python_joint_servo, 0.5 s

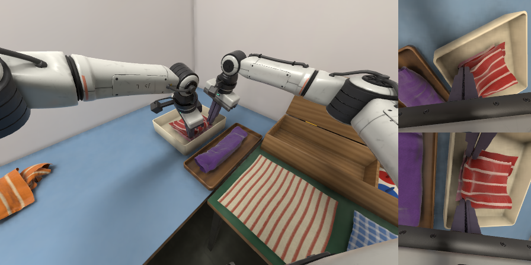R joints 91 35 -88 71 89 -77 -84, 628 -203 54, 23 15 -96, 83 48 28, 2. L joints 108 -8 -116 63 -74 62 172, 568 -99 54, 30 -10 -95, 93 25 27, 2. Torso joints 221. Base. Head -15 42. Camera 151 -22 437, 72 -19 -67, -26 -97 0
right.servo_j([1.585, 0.613, -1.536, 1.244, 1.558, -1.336, -1.466])
right.gripper.move(0.002)
left.servo_j([1.883, -0.146, -2.026, 1.093, -1.298, 1.080, 2.994])
left.gripper.move(0.002)
torso.move(0.221)
base.move(0.000, 0.000, 0.000)
head.move(-0.263, 0.732)

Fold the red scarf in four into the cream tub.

right.servo_j([1.586, 0.613, -1.536, 1.244, 1.558, -1.337, -1.466])
right.gripper.move(0.020)
left.gripper.move(0.020)
head.move(-0.264, 0.732)
